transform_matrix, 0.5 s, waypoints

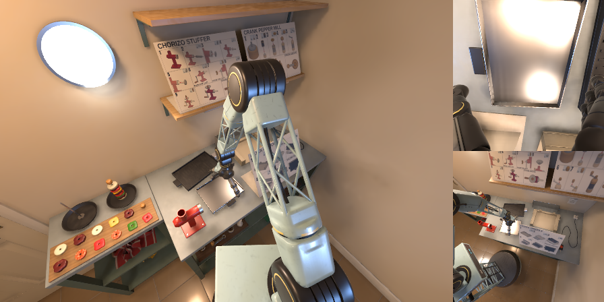R 596 195 62, 0 0 -100, 80 60 0, 152, tips 0 -120 156, 30 118 160, 0 118 160, -30 119 160. Base. Camera 20 201 943, 69 -2 -72, -3 -100 0
matrix: -0.599 0.801 0.004 0.596 0.801 0.599 0.000 0.195 -0.003 0.003 -1.000 0.062; gripper: 0.152; thumb: 0.000 -0.120 0.156; index: 0.030 0.118 0.160; middle: 0.000 0.118 0.160; ring: -0.030 0.119 0.160
base: 0.000 0.000 0.000

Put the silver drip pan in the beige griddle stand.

matrix: -0.599 0.801 0.004 0.594 0.801 0.599 -0.001 0.194 -0.003 0.002 -1.000 0.016; thumb: 0.000 -0.111 0.164; index: 0.030 0.109 0.167; middle: 0.000 0.109 0.166; ring: -0.030 0.109 0.166
